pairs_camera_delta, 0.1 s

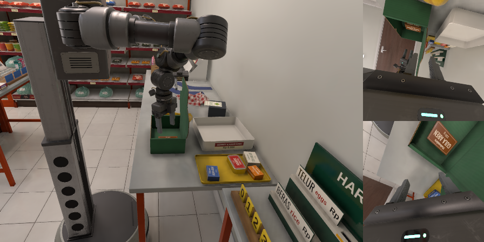R -66 22 940, 3 88 48, 58 -41 71, 75. L -9 -193 1263, 6 84 -54, 99 0 11, 30. Base. Camera 635, 5 -88 -47

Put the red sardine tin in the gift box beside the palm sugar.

R: position x=+24 y=+27 z=-55 rotation rx=+0.1 ry=+12.1 rz=+8.4 | L: position x=+0 y=+0 z=+0
